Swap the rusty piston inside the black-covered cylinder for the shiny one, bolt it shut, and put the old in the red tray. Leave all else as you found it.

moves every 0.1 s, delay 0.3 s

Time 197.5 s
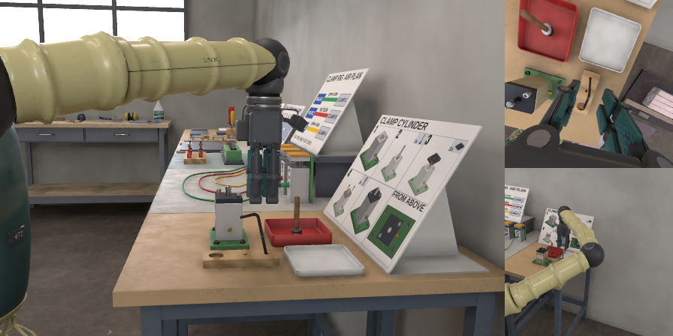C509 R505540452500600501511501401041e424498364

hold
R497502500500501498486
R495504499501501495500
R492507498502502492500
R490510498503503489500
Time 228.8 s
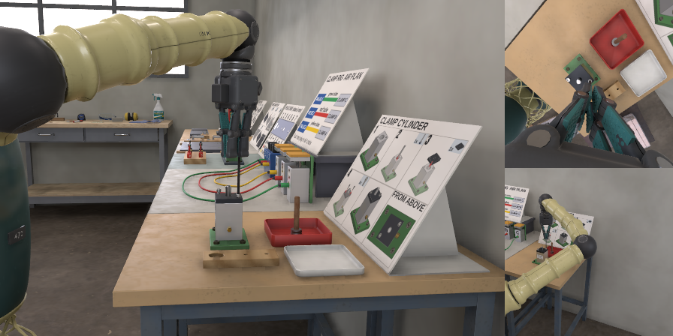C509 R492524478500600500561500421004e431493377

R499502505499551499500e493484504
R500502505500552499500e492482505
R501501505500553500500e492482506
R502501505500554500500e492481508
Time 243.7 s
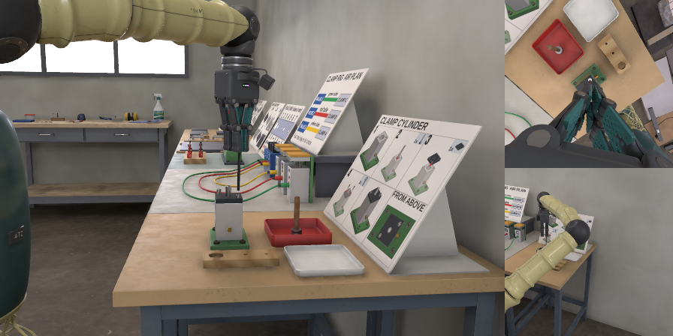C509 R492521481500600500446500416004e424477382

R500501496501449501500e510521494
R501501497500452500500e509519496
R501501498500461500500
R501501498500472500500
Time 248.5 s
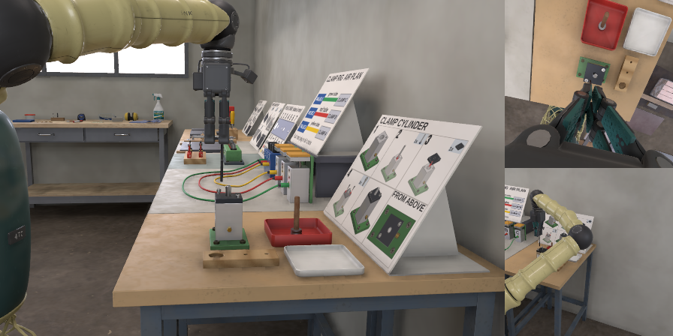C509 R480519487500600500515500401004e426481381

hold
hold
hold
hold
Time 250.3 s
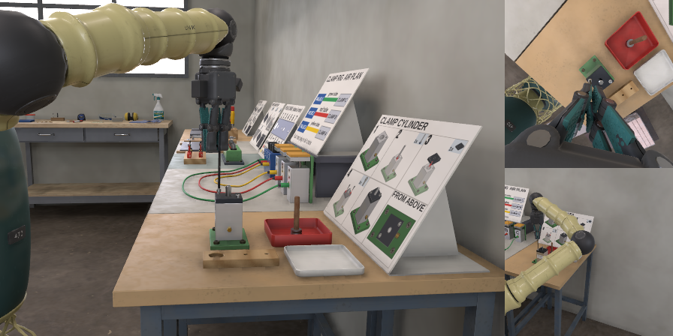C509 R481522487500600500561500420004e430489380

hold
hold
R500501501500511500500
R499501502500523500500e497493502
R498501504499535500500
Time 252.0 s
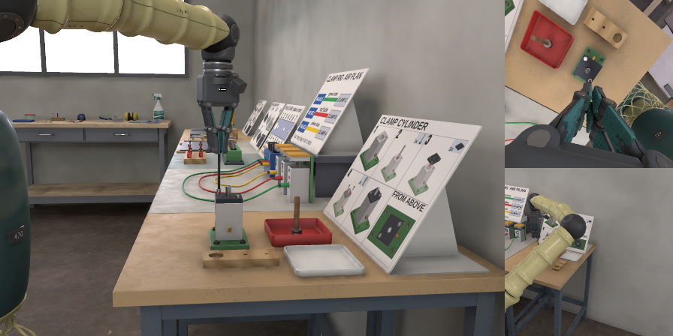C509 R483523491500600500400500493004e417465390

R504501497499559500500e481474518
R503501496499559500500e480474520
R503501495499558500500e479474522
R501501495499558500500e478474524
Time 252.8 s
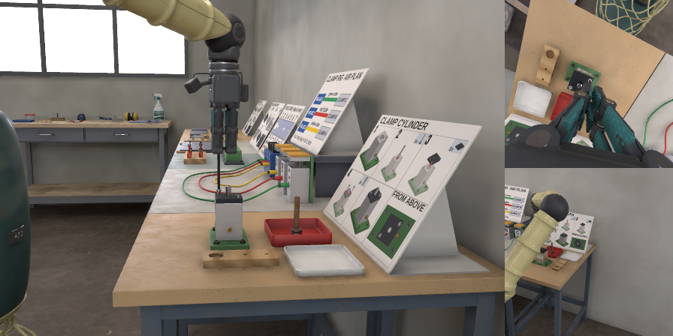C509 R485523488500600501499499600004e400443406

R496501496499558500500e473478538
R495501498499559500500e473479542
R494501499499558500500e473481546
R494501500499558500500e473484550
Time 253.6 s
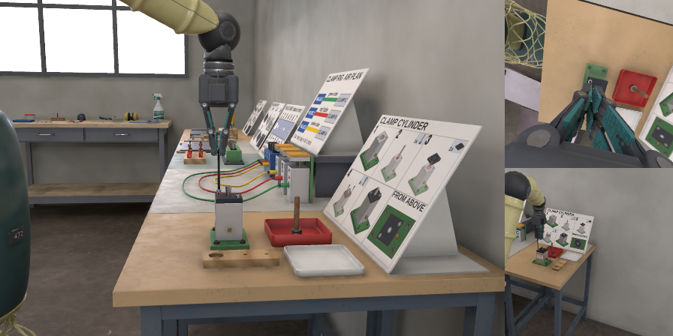C509 R482524486500600501596500471004e378426440

R498500502499530501500
R499499501499516500500
R499496500499503500500
R500491499500497500500
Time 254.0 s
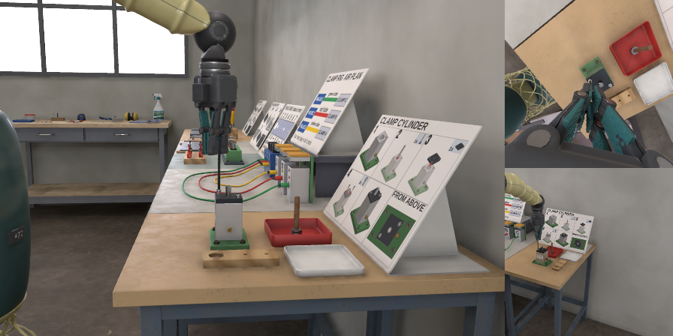C509 R481524487500600501564501423004e371425458

R500488499
R499490501
hold
hold
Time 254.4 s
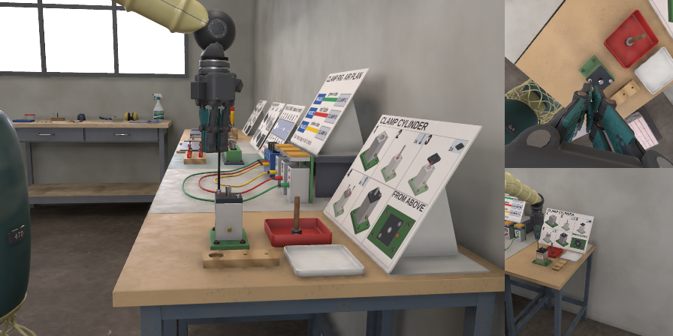C509 R481521486500600500559500419004e370424459

hold
hold
R501500500500489500500e506500487
R503500500500477500500
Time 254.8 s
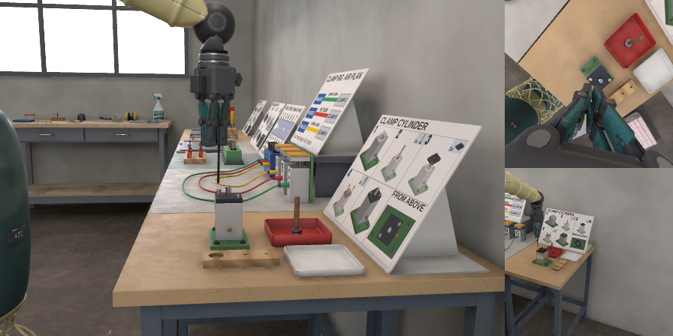C509 R480520487500600500559500420004e370424459

R504500498500464500500
R503500498500454500500e518504455
R503500499500448501500
R504500498500444501500e525511449
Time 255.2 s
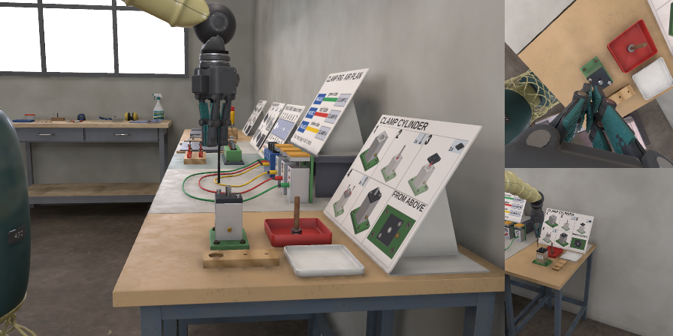C509 R482520486500600500582500443004e373424450

R504501500501443500500e526514449
R504500501501442500500e527517453
R504500502501442501500e528519458
R504501504500442501500e528521462
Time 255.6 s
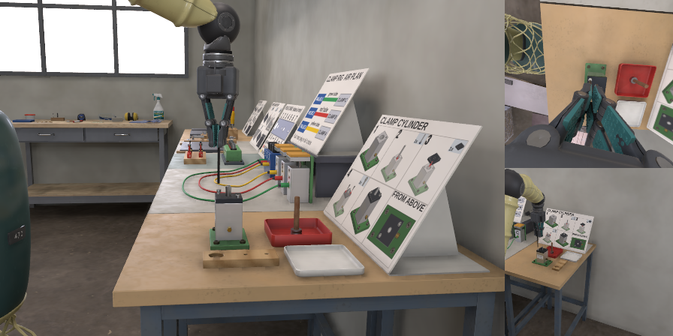C509 R483520486500600500599500511004e383429429

R503501504500442500500e527523466
R502500504501442500500e526524469
R501500505501443501500e526525472
R500501505500443501500e525525475
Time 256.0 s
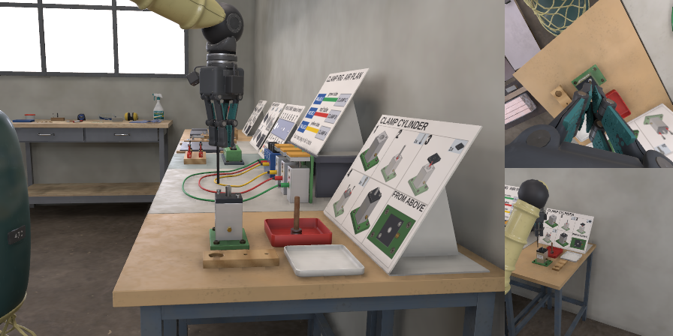C509 R485520487500600500555500583004e394438412

R499501505500442500500e524525477
R498500505501442500500e522525479
R497501504501442501500e521526481
R497501504500442501500e521526483
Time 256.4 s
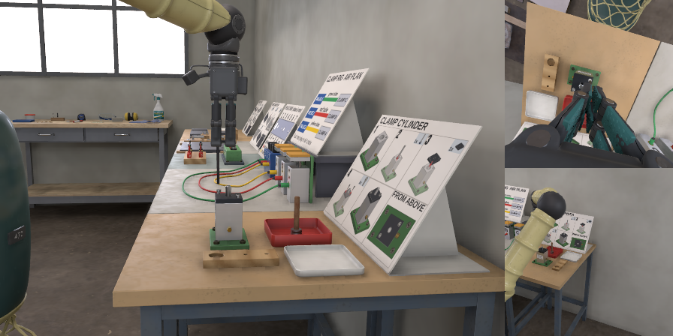C509 R485520489500600500462500592004e405448400

R496501503500442500500e520525485
R495500502501442500500e518525485
R495500501501443501500e517525487
R496501500500444501500e516524489
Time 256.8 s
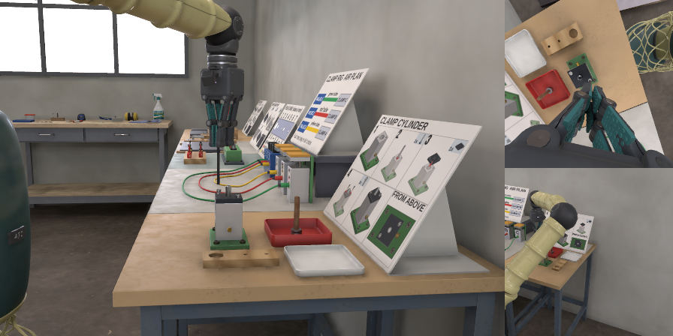C509 R484520490500600500408500540004e414459392

R496501499500445501500e515524490
R496501498500445500500e514524490
R497501497501445500500e514524490
R497501497500445501500
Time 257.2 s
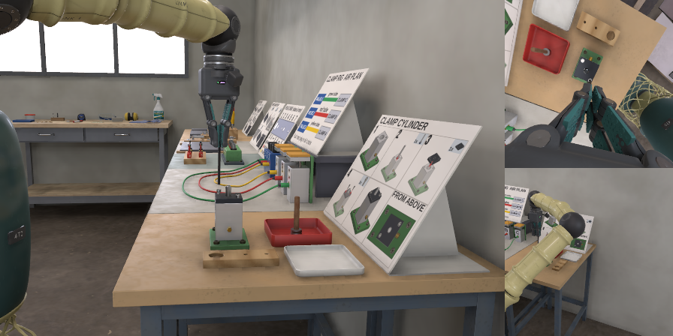C509 R482520490500600500410500457004e421470387

R498501497500445501500e513523493
R499501497500446500500
R500502495500449501500e511522494
R500501495500452501500e511522495
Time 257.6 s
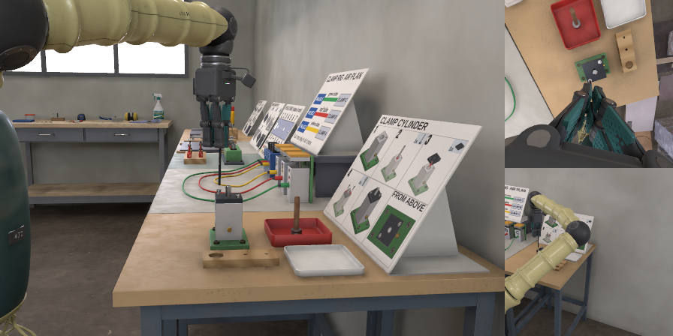C509 R481520489500600500481500402004e426480383

R501501497500460500500e509518497
R501501499500471500500
R500501500500482500500
R500503500
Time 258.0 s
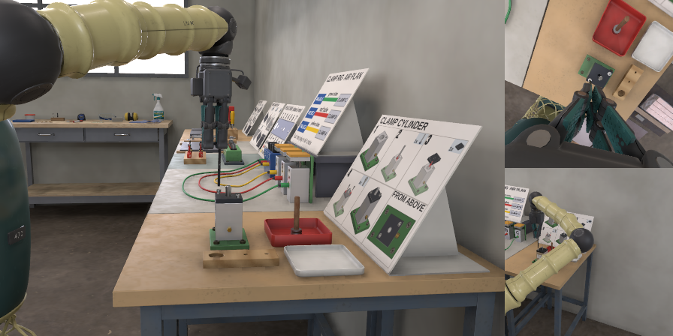C509 R481521487500600500544500410004e430489381

R500503500
R500503501500500500500
R500504501
R500504500
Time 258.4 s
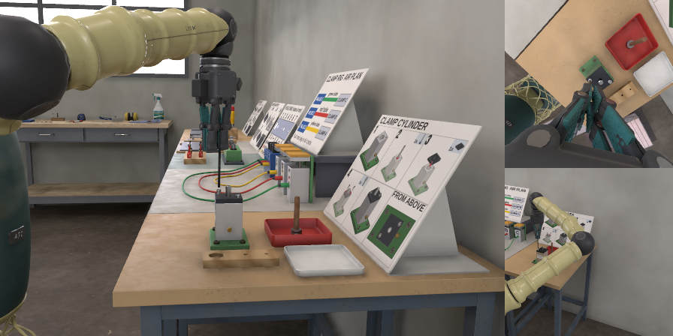C509 R481522486500600500562500422004e431491380

R500504500
hold
hold
hold
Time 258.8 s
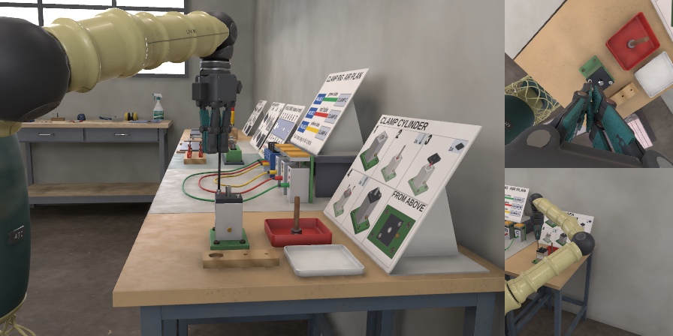C509 R481523486500600500563500422004e431491380

R499502501500511500500
R499501502500523500500e497494501
R499501503500535500500
R499501504499545500500e493483504
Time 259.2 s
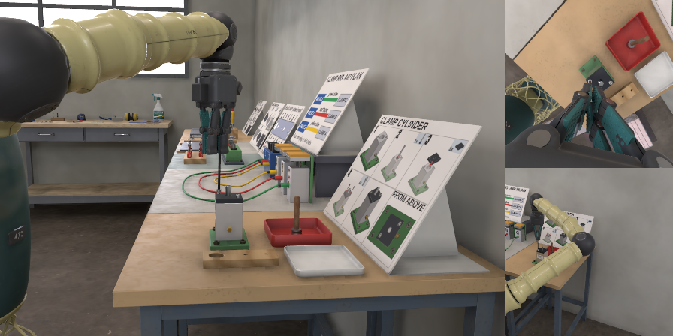C509 R481523487500600500557500418004e431490380

R499501505499551500500e491480505
R500501506500553500500e490479506
R501501505500553500500e489479507
R501501504500553500500e489478508
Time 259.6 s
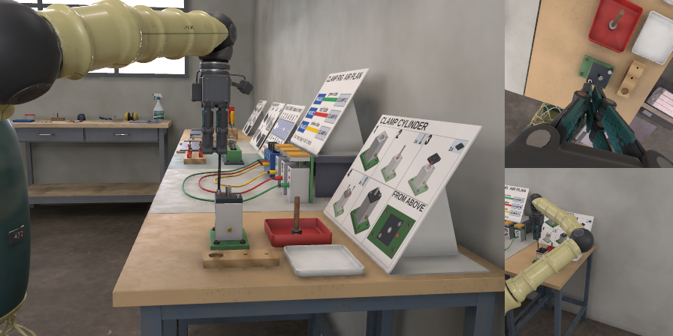C509 R480523488500600500488500401004e428483382

R502501504500554499500e488478509
R503501504499555500500e488477511
R504501503499556500500e487477512
R505501502500556500500e486477512
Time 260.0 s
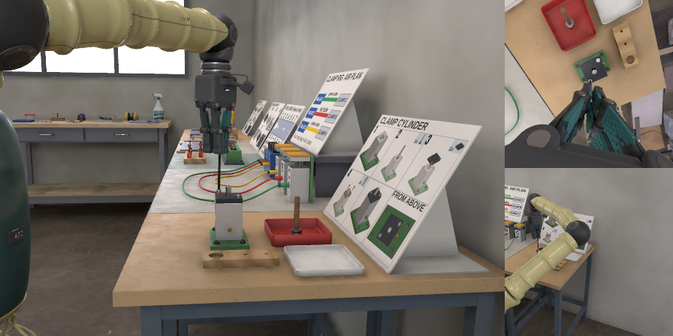C509 R481523490500600500426500432004e423474385

R505501500500556499500e485477512
R505501499499558499500e484475513
R505501498499558499500e483475515
R504501497499558500500e482474517
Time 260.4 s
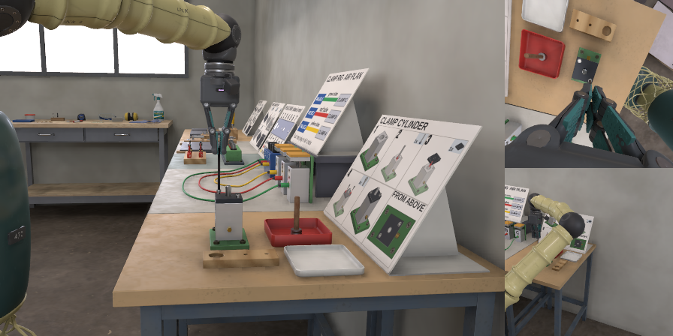C509 R483524491500600501402500521004e417464390

R503501496499559500500e481474519
R502501495499559500500e479474520
R501501495499559500500e478474522
R500501495499559500500e478475524
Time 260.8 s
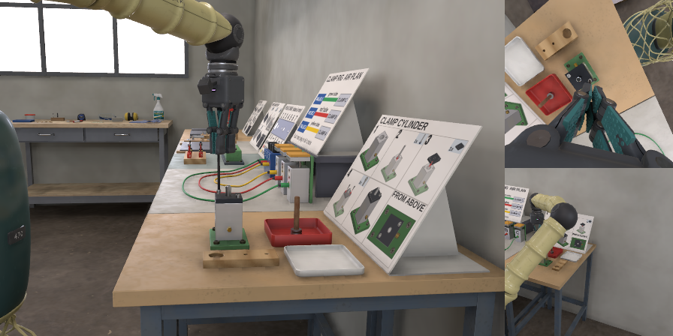C509 R485524490500600501444499583004e409453397

R499501495499558500500e477475527
R498501495499558500500e475475530
R497501496499558500500e474475533
R496501496499558500500e473476536
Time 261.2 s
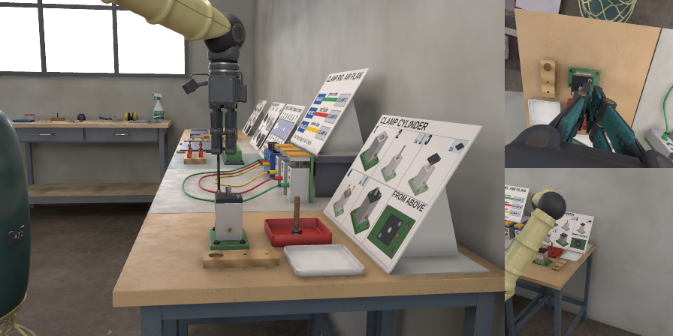C509 R485524487500600501529499596004e399442407

R495501497499559500500e472478540
R494501499499558500500e472480544
R494501500498558500500e473482549
R494501501498559500500e474485553
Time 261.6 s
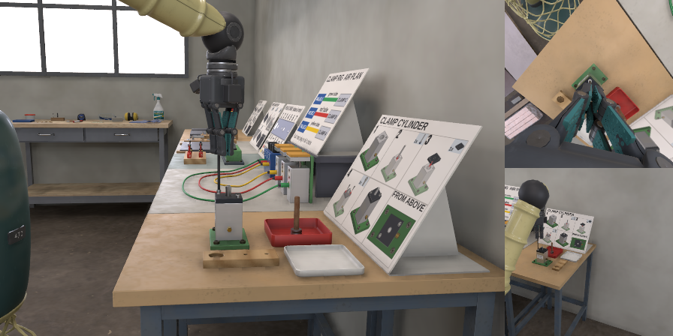C509 R484524486500600501593500538004e388432422

R495501502498556500500e476489553
R496501502498550500500e480493551
R497501502499542500500e484497544
R498500502499531500500
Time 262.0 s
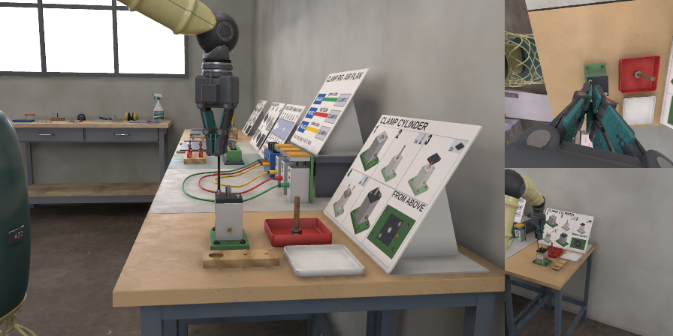C509 R481524486500600501589500454004e377426442

R499499501499518501500
R500496500499504501500
R500492500499497500500
R499488500500497500500
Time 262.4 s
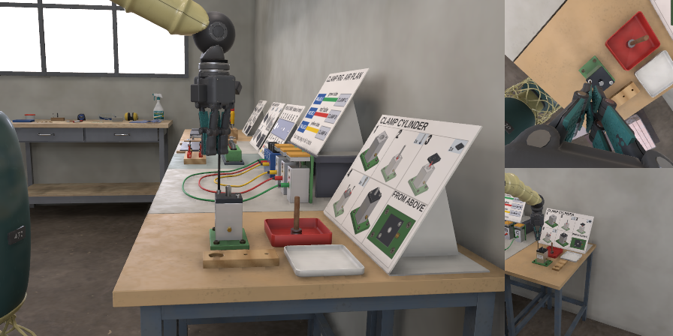C509 R481524487500600500557500418004e372425457

R499490501
R500495500
hold
hold
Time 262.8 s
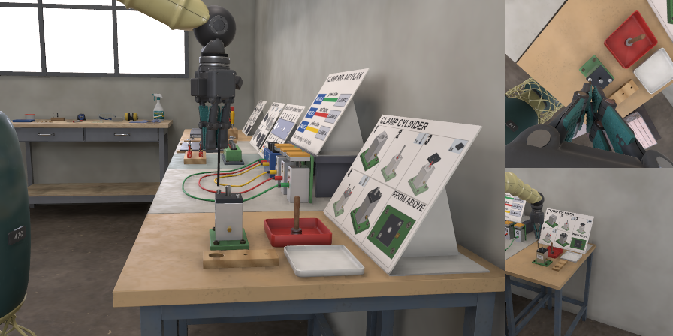C509 R481520487500600500560500420004e371424456

hold
R501500500500489500500e505500487
R503500500500477500500
R504500498500465500500e515502465
R503501498500455500500e519505456
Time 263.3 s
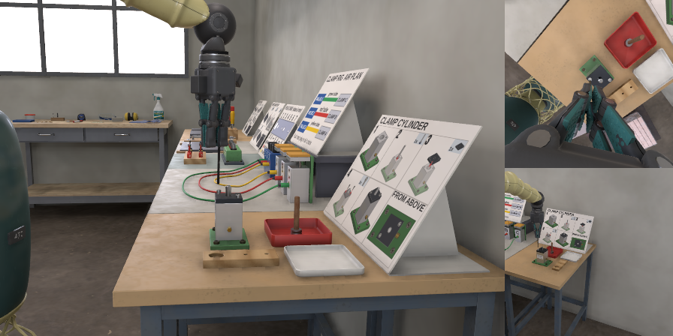C509 R481520487500600500565500424004e372424454

R503500499501448500500
R504500499501444501500e525513450
R505500501500442501500e528516452
R505501502500442500500e528518456
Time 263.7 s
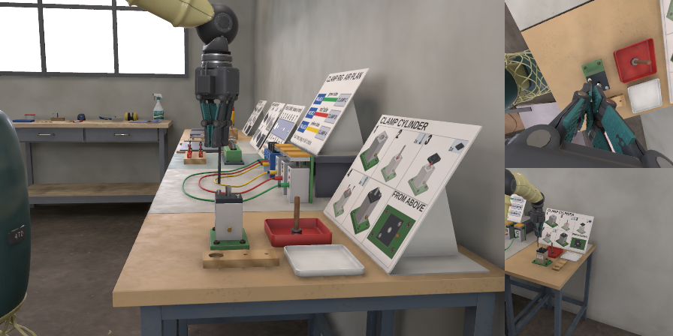C509 R482520486500600500597500478004e379426437

R504500503501442500500e527520459
R503500503501442501500e527522463
R503501503501442501500
R502501505501442500500e526525470
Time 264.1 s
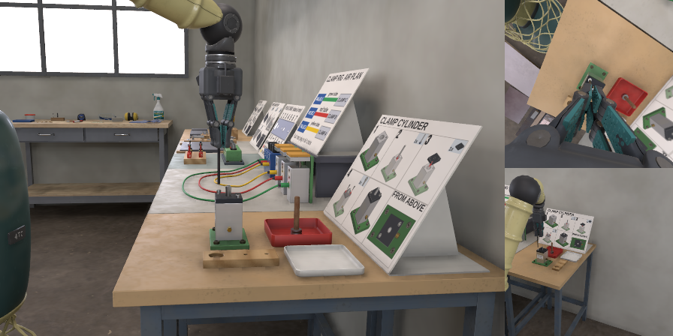C509 R484520487500600500579500561004e390434417

R500500505500443500500e526526472
R499500505500442500500e525526476
R499501505501442501500e524526479
R498501505501442501500e523526481
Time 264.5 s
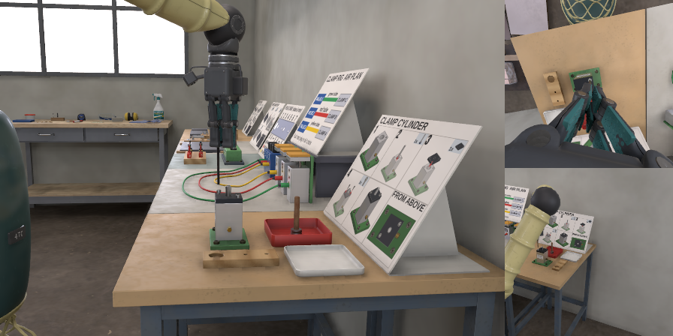C509 R485520488500600500515500599004e401444404

R497501504500442500500e521525483
R496501503500442500500e520525485
R496501503500442501500e519526485
R496501502501442501500e518525487
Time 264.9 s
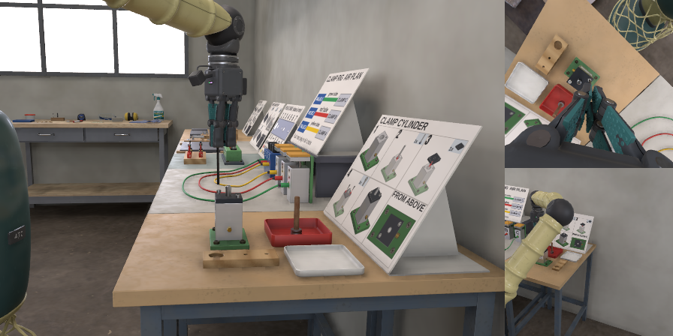C509 R484520490500600500434500575004e411455395

R496501501501443500500e516524487
R495500499500445500500e515524488
R496500499500445501500e515524490
R497501498500444501500e514524491
